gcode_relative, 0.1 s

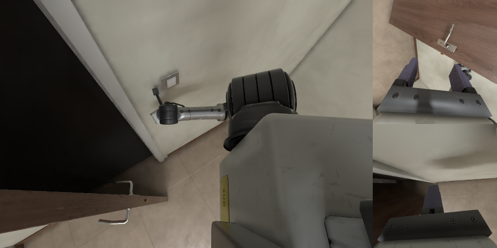R 319 -423 1091, 38 -44 -82, -76 -65 0, 0. L 308 290 1162, 36 -65 -67, 32 -59 74, 71. Base. Camera 164 -60 1799, 3 -41 -91, -100 -7 0

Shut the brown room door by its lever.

M100 (base) 2.3 1.9 -3.3
